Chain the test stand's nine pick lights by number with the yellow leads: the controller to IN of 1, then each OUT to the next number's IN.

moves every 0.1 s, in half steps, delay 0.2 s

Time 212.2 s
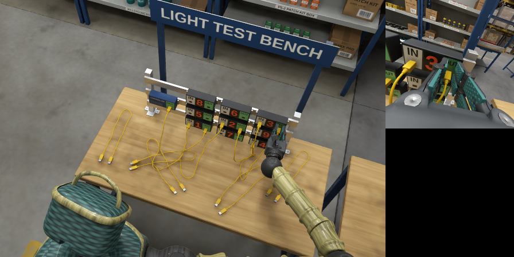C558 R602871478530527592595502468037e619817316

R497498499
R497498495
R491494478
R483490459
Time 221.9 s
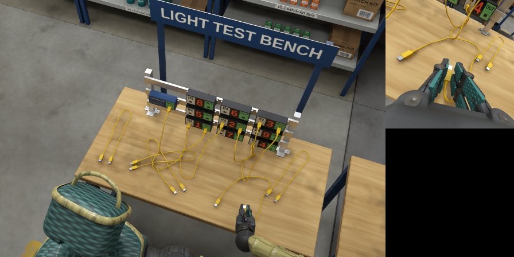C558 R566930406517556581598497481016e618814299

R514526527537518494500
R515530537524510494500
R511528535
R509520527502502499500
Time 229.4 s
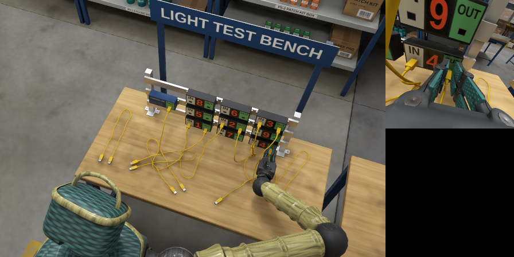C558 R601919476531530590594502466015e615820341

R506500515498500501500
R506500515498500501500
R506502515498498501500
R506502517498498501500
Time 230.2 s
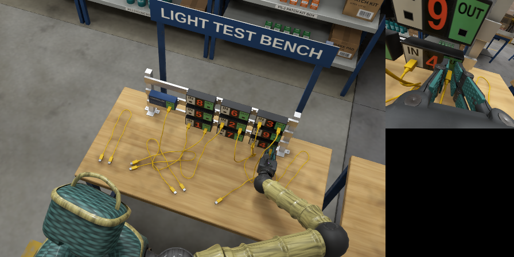C558 R602918478530536588594502467015e615819342

R507500521499500503500
R508500525498500501500
R509502527498500501500
R509502527500500500500
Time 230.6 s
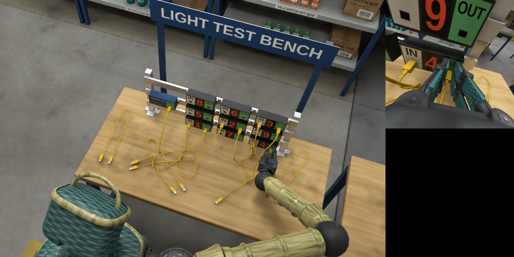C558 R602918479529540587594503467015e615817342

R511500526
R512500528
R513500529
R511498530506500499500
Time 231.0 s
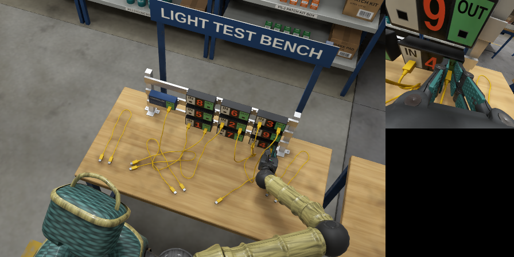C558 R602918479529544585594503467015e615816342

R500504504500500500500
hold
R500504504
hold
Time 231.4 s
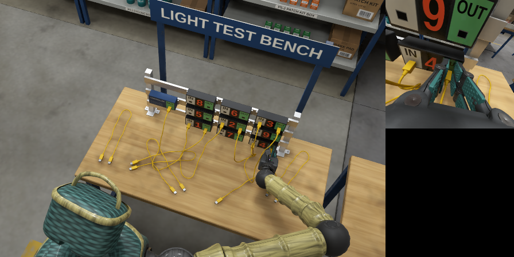C558 R602918479529544585594503467015e616816342

R500504504
R498500501500500500500
hold
hold
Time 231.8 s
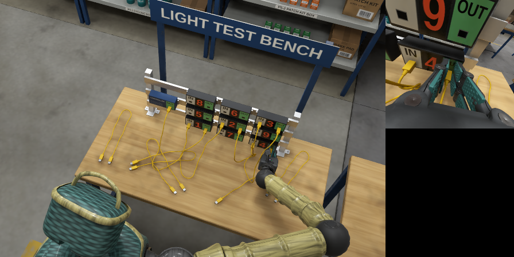C558 R602918479529544585594503467015e616816342

hold
R500500500500500500521
R501502502
hold
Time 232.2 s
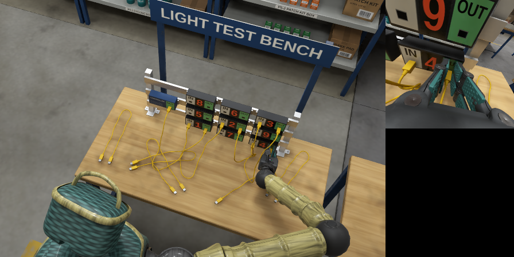C558 R602918479529544585594503467016e616816342

hold
R501502502
hold
R499500498
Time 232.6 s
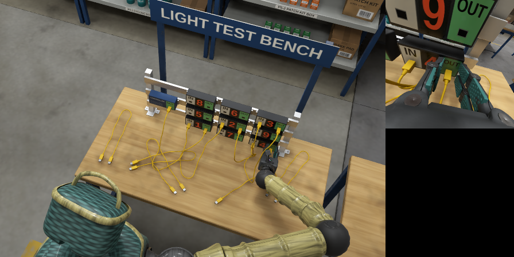C558 R602919479529543585594503466036e616816342

R491498482498498501500
R483494462
R477490438
R471490423
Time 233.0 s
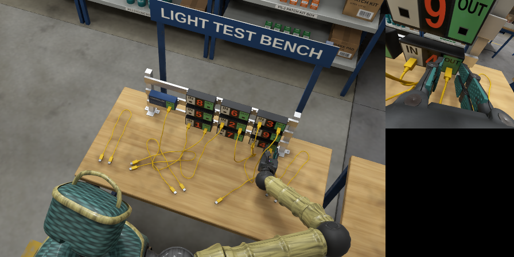C558 R601918475528544585594503467036e616816338

R466490407
R460490397
R455488391499492498500
R449486398497480499500
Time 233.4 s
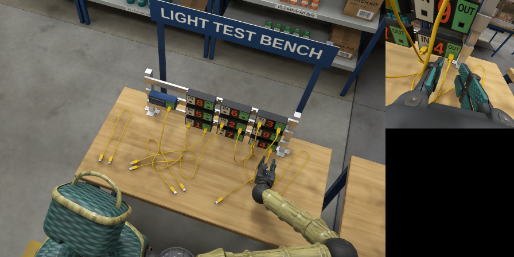C558 R594916455528544585594503467036e619815321

R445486429494458501500
R446486460491438500500
R463490481493448499500
R482496491495472498500
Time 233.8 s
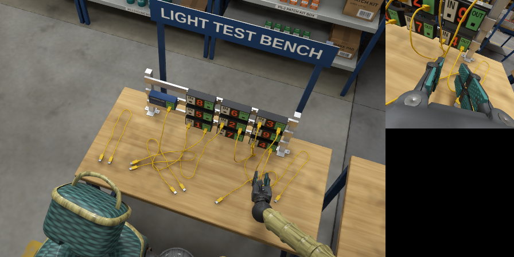C558 R582913439503548588600502495036e618814299

R490498498497484499500
R491498500498488501500
R490496498500488500500
R490496498499488498500
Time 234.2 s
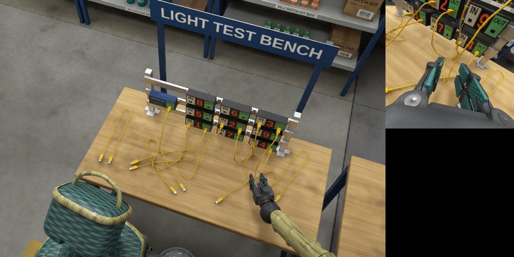C558 R579913437489550586599502511036e618814295

R493498499497488499500
R491500500497490499500
R491500500497490499500
R490498498500488500500
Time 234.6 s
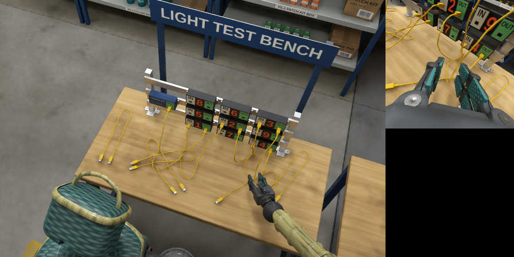C558 R578912437483551584598502519036e618814294

R490496498500488500500
R492496497497490499500
R492500497497490499500
R490498498497490499500
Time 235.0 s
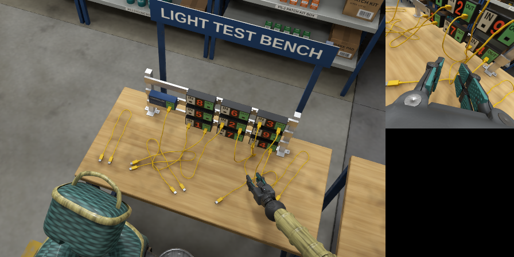C558 R576912437476552582596502528036e618814294

R491496500500488500500
R491502496497486499500
R489500497499484498500e495524487
R487500497497484499500e496522493
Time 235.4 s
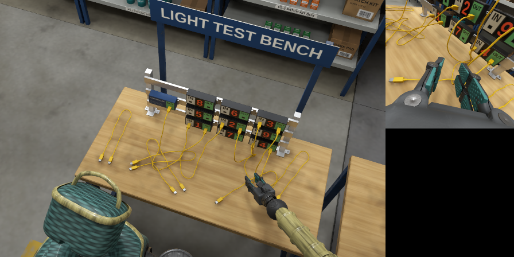C558 R574912436469553579593501536036e617816293

R485500497497482499500e498514501
R485500497496482497500
R487502497496482497500
R489500497499484498500
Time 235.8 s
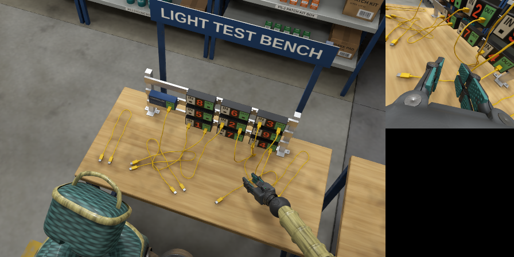C558 R572912435460555573588501548036e617819292

R488498495499484498500
R487500496497482499500
R483502498496478497500
R469508493495456494500
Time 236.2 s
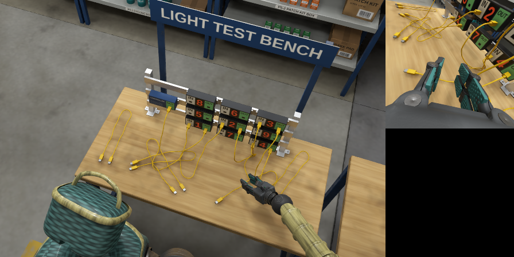C558 R569912434451556567581501559036e617818295

R452512486493432490500e509438610
R446516487492420488500
R443522486494416488500e497440655
R443526485495416487500e484458652
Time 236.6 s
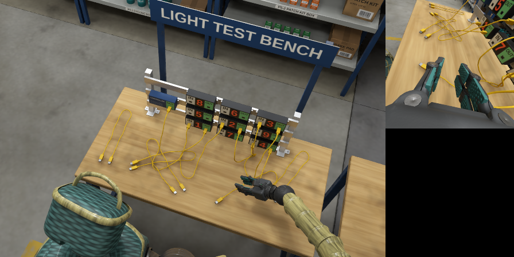C558 R562914432434561543554500584036e619811307

R440534479497414486500
R444534488500420487500
R452536489501428488500
R460534487501438488500
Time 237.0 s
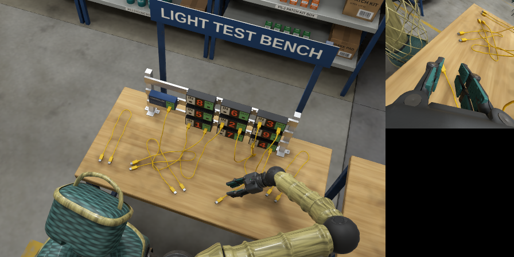C558 R550921428428569492488499599036e614799348

R467530488502448490500
R478524491503460494500
R486518494502470495500
R489510497501480497500
